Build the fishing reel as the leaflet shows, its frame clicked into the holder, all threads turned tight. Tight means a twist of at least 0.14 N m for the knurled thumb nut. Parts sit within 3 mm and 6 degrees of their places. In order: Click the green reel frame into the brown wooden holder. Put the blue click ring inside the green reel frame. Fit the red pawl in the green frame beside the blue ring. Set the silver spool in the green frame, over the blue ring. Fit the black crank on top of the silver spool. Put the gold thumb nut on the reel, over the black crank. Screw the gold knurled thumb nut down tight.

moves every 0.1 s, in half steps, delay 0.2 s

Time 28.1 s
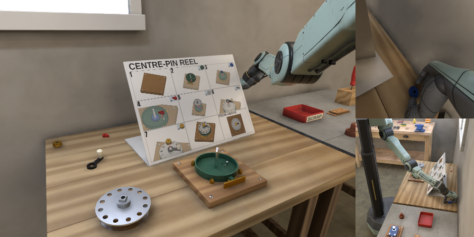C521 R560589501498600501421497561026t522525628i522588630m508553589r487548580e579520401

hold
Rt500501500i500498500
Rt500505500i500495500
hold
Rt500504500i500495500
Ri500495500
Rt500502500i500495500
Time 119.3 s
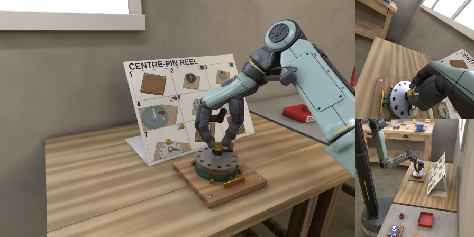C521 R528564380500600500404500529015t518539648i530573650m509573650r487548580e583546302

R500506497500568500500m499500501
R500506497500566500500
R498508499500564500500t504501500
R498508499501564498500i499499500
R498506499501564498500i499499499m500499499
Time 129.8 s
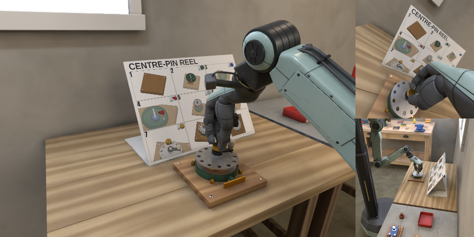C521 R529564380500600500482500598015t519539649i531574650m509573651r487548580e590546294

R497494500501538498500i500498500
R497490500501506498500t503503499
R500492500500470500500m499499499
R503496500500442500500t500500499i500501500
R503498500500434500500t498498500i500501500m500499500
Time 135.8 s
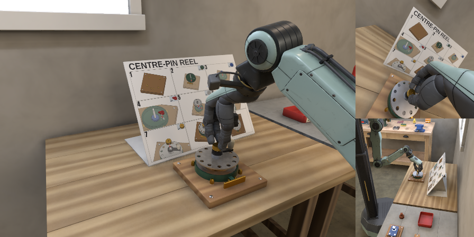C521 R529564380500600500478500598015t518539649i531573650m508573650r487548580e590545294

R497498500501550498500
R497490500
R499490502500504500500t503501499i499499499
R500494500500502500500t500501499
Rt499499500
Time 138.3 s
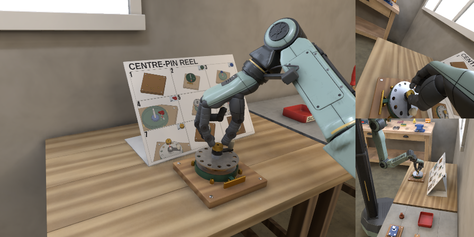C521 R528564381500600500400500509014t520540648i531573650m508573649r487548580e581546310

R500504497500578500500
R498504499500574500500
R498504499500570500500t502500501i499499501
R498504499502568501500
R500502500503566500500t503502500m500499500
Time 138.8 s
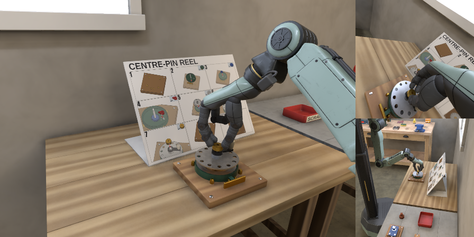C521 R528564380500600499426501567016t518538649i531573650m508574649r487548580e587546295

R500502500501564498500m500499501
R500502500500562500500t503503500
R500502500500562500500i500499499m500498500
R500502500501566498500
R498502499501572498500t502504499i500498499
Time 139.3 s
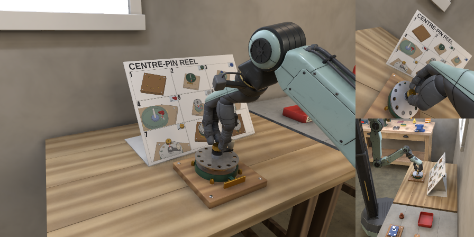C521 R528564380499600499477501597016t519538650i531573651m508573650r487548580e590546294

R497500500500564500500
R499492502500536500500
R499488502501504498500
R500490500501466498500t501504499
R501496498500440500500t499500500i500501500m500501500
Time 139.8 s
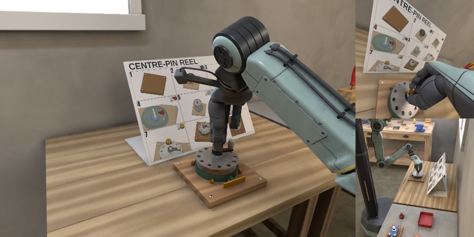C521 R528563380500600500517500599012t521541649i531572650m508572650r487548580e585546301

R501500498500432500500t498498500
R502500501500434500500
R500498500500436503500
R500500500500436503500
R500500500502436501500
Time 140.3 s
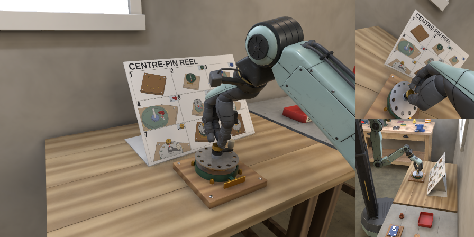C521 R528562380500600499457501590014t519540649i531573650m508573650r487548580e589546294

R502500501500436500500
R502500501500434500500
R499500502500432500500
R500500500500426500500
R500500500497422500500
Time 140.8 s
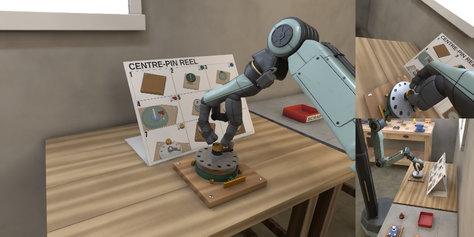C521 R528562380500600501412500547014t519540649i531573650m508573650r487548580e584546300

R502506501497444500500
R502514501
R498512499498524499500
R500506497498562499500
R500504497500578500500t501500500
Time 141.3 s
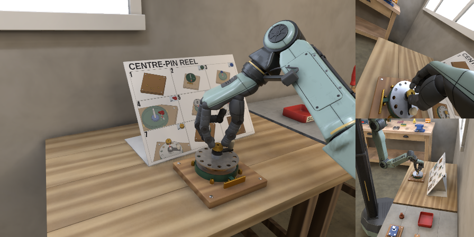C521 R528564381500600500401500517014t519539649i531573650m508573650r487548580e582546308

R498504499500576500500
R498504499501572498500
R498504499501568498500t503501500
R498504499502564501500m500499499
R498504499502562501500t504501500
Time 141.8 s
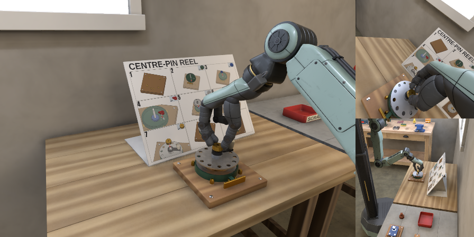C521 R528564380500600499435501576015t518539648i531573650m508573650r487548580e588546294

R498502499501564498500t504501501
R498502499501564498500
R498504499500566500500i500499500
R500504500500570500500t503502500m500498500
R499500502501564498500i500498500
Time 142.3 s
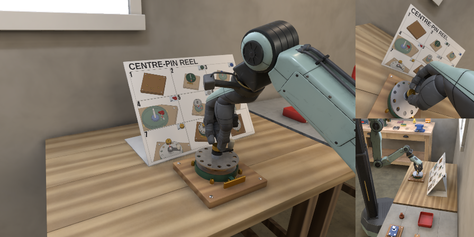C521 R529564380499600499490501599016t519539649i531573650m508573650r487548580e589546296

R497492500501536498500
R497488500500502500500t502503499
R500492500500466500500
R503496500500442500500t499500500i500501500
R501498498500432500500t498498500m500501500
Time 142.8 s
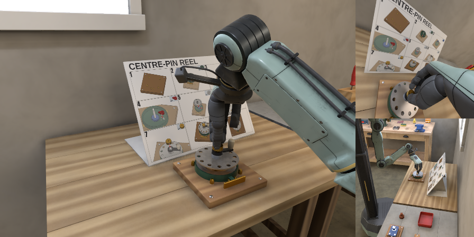C521 R528563380500600499507501600011t522541649i531572650m508572650r487548580e587546299

R500500500502432501500
R499500502502436501500
R500500500502438501500t499500500
R502498501502436501500
R502498501500436500500
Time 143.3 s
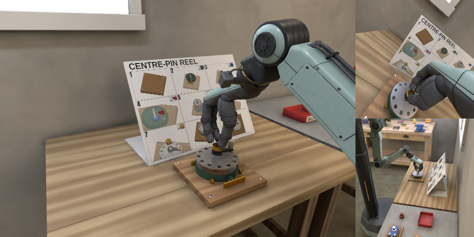C521 R528562380500600500446500584014t520539649i531573650m508573650r487548580e589546293

R500500500499436502500
R500500500499432502500
R500500500500426500500
R502500501500422500500
R502506501498444499500
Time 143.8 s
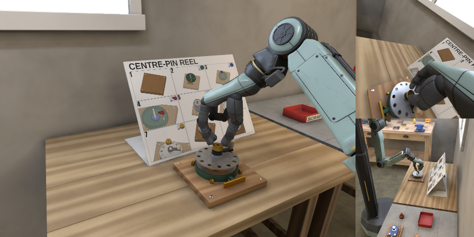C521 R528562380499600501406499534014t519539649i531573650m508573650r487548580e583546303

R499514502
R498514499498522499500
R500506497500562500500
R500504497500578500500
R498504499500576500500
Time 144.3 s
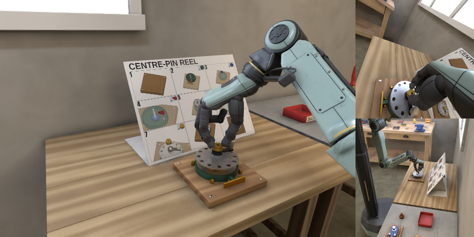C521 R528564380500600500405500531014t518539649i531573650m508573650r487548580e583546304

R498504499500572500500t503500500
R500504500500566500500
R500504500502564501500
R498504499503564500500t503501500
R498504499501564498500t503501500
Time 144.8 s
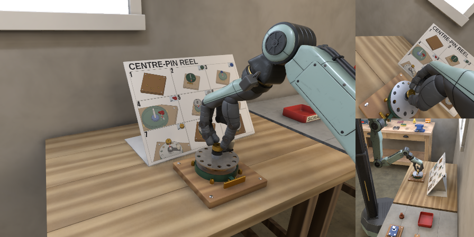C521 R528564380500600499444500583015t518539648i531573650m508573650r487548580e589545293

R498504499500564500500t504501500
R498502499500566500500i500499500
R498502499501570498500
R497500500501564498500
R497492500500536500500m500499500
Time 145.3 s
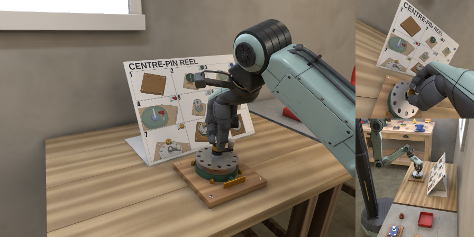C521 R529564380500600500504500600015t520539648i531573650m508573650r487548580e588546298

R499488502
Rt499500501
R501496498t498500500
hold
hold
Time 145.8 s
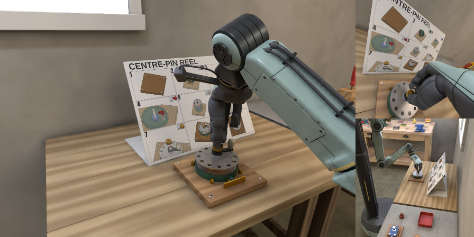C521 R528562380499600500519500598014t521540649i531572650m508572650r487548580e585546301

R499500502500472500500
R499500502500442500500
R503500500500432500500
R503498500502432501500
R500498500502434501500
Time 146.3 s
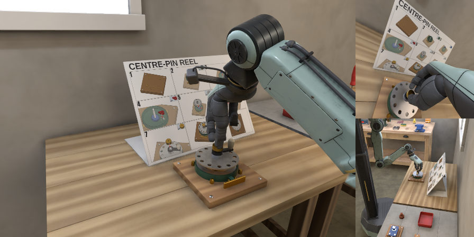C521 R528562380500600499484501599013t520540649i531572650m508572650r487548580e589546296

R500500500502436501500
R500500500502436501500
R502500501499436502500
R502500501499436502500
R500500500500432500500
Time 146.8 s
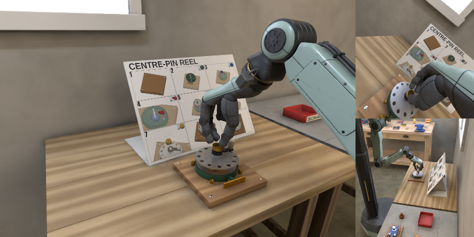C521 R528562380500600500433500575013t520540649i531572650m508572650r487548580e588546294

R500502500500426500500
R502502501500424500500
R502506501498450499500
R500514500498486499500
R498512499498528499500
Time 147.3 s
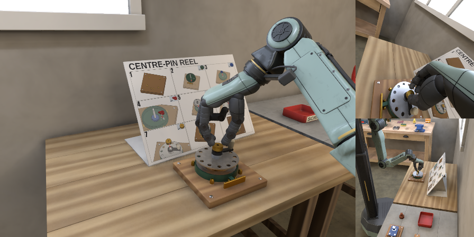C521 R528563380499600501402499518013t520540649i531572650m508572650r487548580e582546306

R500504497498562499500
R500504497500574500500
R500504500502572501500i500501500
R500504500500568500500
R500504500500566500500
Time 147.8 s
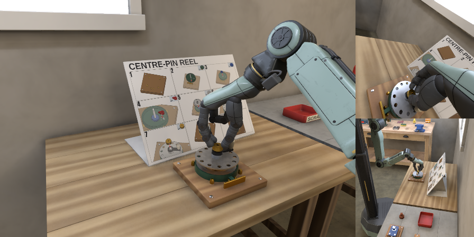C521 R528564380500600500421500561014t519539649i531573650m508573650r487548580e586546296

R498504499502564501500
R498504499501562498500
R500502500501562498500i500499500
R500502500500564500500t502501501
R498502499500568500500
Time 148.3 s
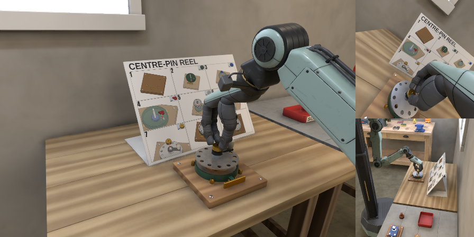C521 R528564380500600500464500593015t518539649i531573650m508573650r487548580e590545293

R497504500501568498500t503501500i499499499
R499500502501556498500m500499499
R500492500500528500500
R498488499500494500500i500499500
R500492500500460500500
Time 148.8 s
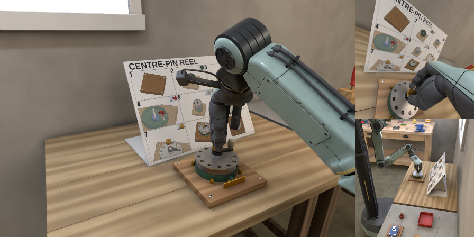C521 R528564380499600500518500598015t520539649i530573649m508573650r487548580e586546300

R502496501500438500500t499500500
R502498501502432501500
R500500500502434501500i500501501m500500501
R500500500502436501500t499500500
R500500500502438501500
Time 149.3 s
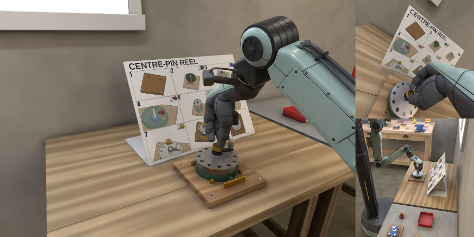C521 R528562380500600500466500594014t520540649i530572650m508572650r487548580e590546294

R500498500500438500500
R500500500500438500500
R502500501500436500500
R502500501500430500500
R500500500499424502500
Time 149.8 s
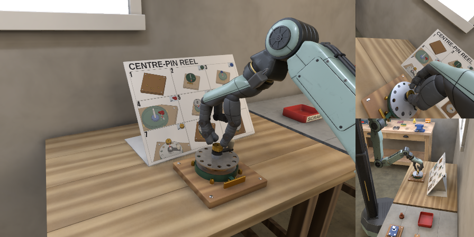C521 R528562380500600500418500557014t520540649i530573651m508573650r487548580e585546297

R500502500499432502500
R500510503498462499500
R500514500498498499500
R500510497498538499500
R500506497498568499500i500500499
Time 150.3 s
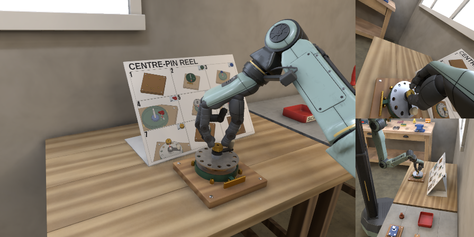C521 R528564381499600500401499517014t519539649i530573651m508573650r487548580e582546307

R500504497500574500500
R500504500500570500500t502500500i500499499m500500499
R500506500500566500500
R500504497503566500500t503500500
R498504499503564500500
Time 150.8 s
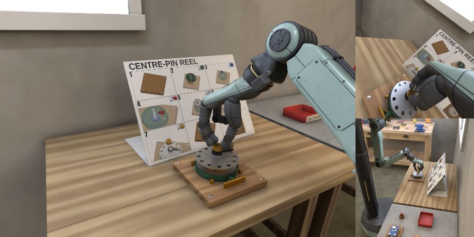C521 R528564380500600499431501572014t518539648i531573650m508573650r487548580e587546294

R498504499500562500500
R498504499500564500500t504500501i500500501
R498504499501566498500
R497504500501568498500i500499500
R497504500500568500500t503500500m500500501
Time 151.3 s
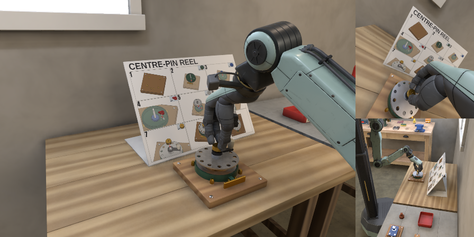C521 R529564380500600500485500599015t519539649i531573650m508573649r487548580e590546295

R500498500500548500500
R502490501
R502488501501484498500t501502499m500499500
R501492498500450500500t499501499
R501498498500434500500t498500500
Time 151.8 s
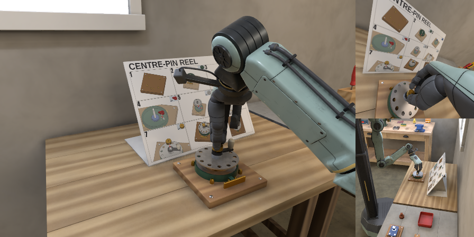C521 R528563380500600500513500599014t522539649i531572650m508573650r487548580e586546300

R500500500502432501500
R499500502502436501500
R500500500500438500500
R500500500500436500500
R502498501500436503500
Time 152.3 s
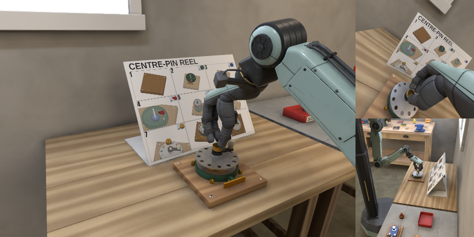C521 R528563380500600500452501588014t520539649i531572650m508573650r487548580e589546293

R502498501500438503500
R500500500500436500500
R499502502500428500500
R500500503500422500500
R502504501498440499500
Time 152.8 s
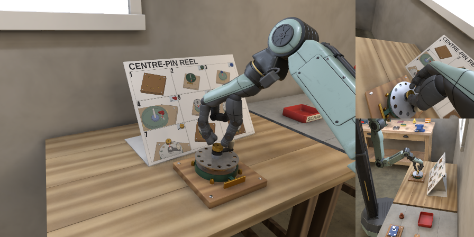C521 R528563380500600500412500548014t520539649i531572650m508573650r487548580e585546298

R500512500498472499500
R500514500498510499500
R500506497498550499500
R500504497500572500500
R498506499500574500500m500500499
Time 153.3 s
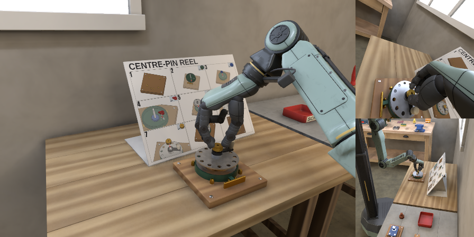C521 R528564380500600500405500531014t519539649i531572650m508573650r487548580e583546304

R500504500500568500500
R500504500502566501500
R498504499502566501500t502501500i500501500
R500504497500564500500
R498504499501562498500
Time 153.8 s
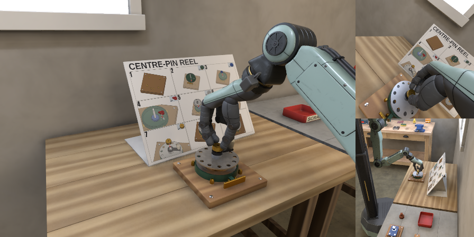C521 R528564380500600499439500579015t518539649i531572650m508573649r487548580e588546294

R497504500501564498500t503501500m500499500
R500504500500566500500i500499500
R500504500500568500500
R497502500501564498500
R497494500501540498500m500499500
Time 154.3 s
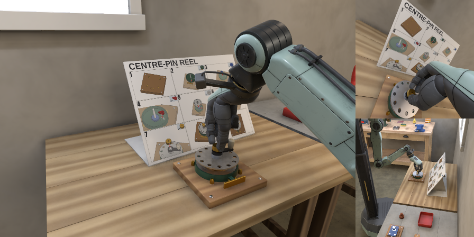C521 R529564380499600499502501600015t519539649i531573650m508573650r487548580e588546298

R499488502501510498500
R500490500500474500500t502501500
R501496498500444500500t499500500
R503498500500432500500
R500498500502432501500
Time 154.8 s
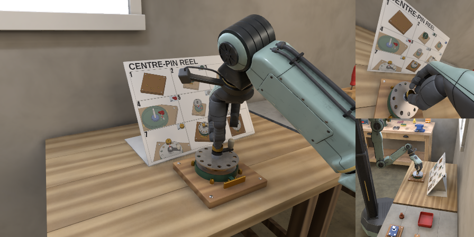C521 R528563380500600499504501600013t521540649i531573650m508572650r487548580e586546300

R499500502502436501500
R500500500502438501500
R500500500500436503500
R502500501499436502500
R502500501500438500500
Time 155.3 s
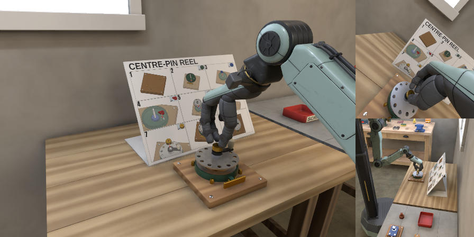C521 R528563380500600500438500579013t520540649i531573650m508572650r487548580e588546293

R500500500500434500500
R500500500500426500500
R502500501500424500500
R500506503498448499500
R499514502
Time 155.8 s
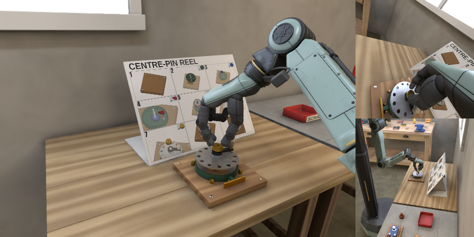C521 R528563380500600501405499530013t520540649i531573650m508572650r487548580e583546302

R498512499497524500500
R500506497500560500500
R500506497500574500500
R500506497500572500500
R498506499500568500500
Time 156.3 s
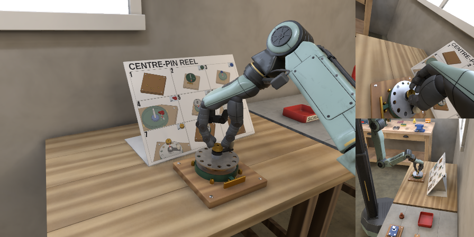C521 R528564380500600500413500548013t518540648i531573650m508572650r487548580e584546299

R498506499500566500500t503499500
R500506497500564500500m500501500
R500506497501564498500
R498504499503564500500t503499501
R500504500503564500500t503500501
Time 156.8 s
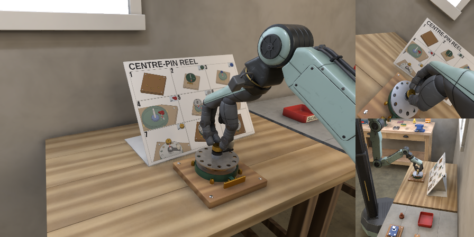C521 R528564380500600499457501590015t519539648i531573650m508574650r487548580e590545293

R500502500500566500500t502501500m500499500
R500502500500568500500t502502500
R500500500501558498500t501503500m500498500
R500492500500532497500
R500486500
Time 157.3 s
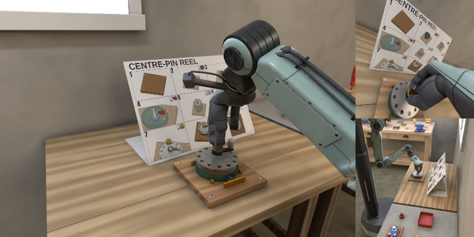C521 R528565380499600500511500599017t520538649i531573650m508574650r487548580e588546298

Rt500503499
Rt499500499
hold
Rt499499500
hold
R500500500500498500500
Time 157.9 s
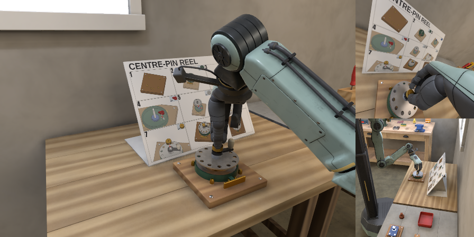C521 R528563380500600500520500598013t520540648i531573650m508572650r487548580e585546301

R500500500500476500500
R500500500500446500500
R502500501500432503500
R502498501500432503500
R500498500502436501500
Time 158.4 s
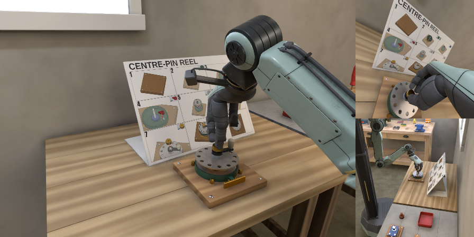C521 R528563380500600499486501599014t520540649i531573650m508572650r487548580e589546296

R500500500502438501500
R500502500500438500500
R501500498500438500500
R502500501499436502500
R502500501499434502500
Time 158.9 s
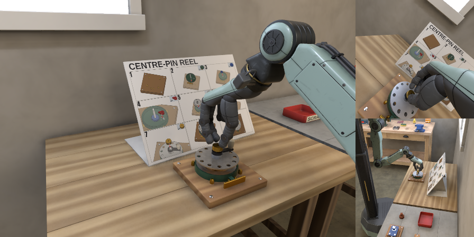C521 R528563380500600500431500573014t520540649i531573650m508572650r487548580e587546294

R500500500500430500500m500501500
R500504500500448500500
R502512501500478500500
R500514500498514499500
R498508499498550499500
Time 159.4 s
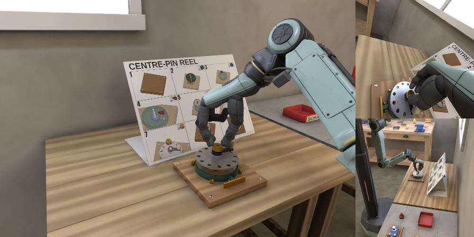C521 R528563380499600501405499532014t520540649i531573650m508573650r487548580e583546303

R500506497500568500500
R498506499500568500500
R500506500500566500500m500499500
R500504500500564500500t502500500
R498504499500564500500t503501500
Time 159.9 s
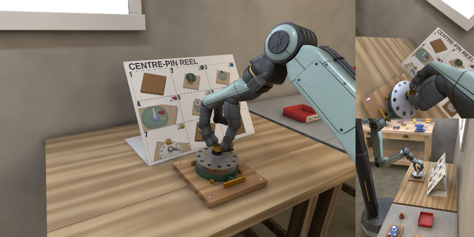C521 R528564380500600499436500577015t517539649i531573650m508574650r487548580e588546293

R498504499503564500500m500498499
R500502500503566500500t504502500
R500502500500568500500
R500502500498570499500t503503500
R500498500501560498500m499497499
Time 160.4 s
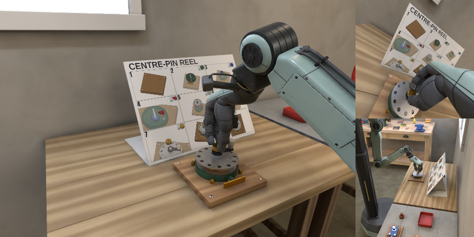C521 R528565380499600500492500600017t519537649i531573650m508574650r487548580e590546296

R500490500501532498500t503504499
R500486500500496500500t502505499m500497499
R500492500500460500500t500503499m500499500
R500498500500438500500t498500500
R500498500500432500500t498498500m500501500
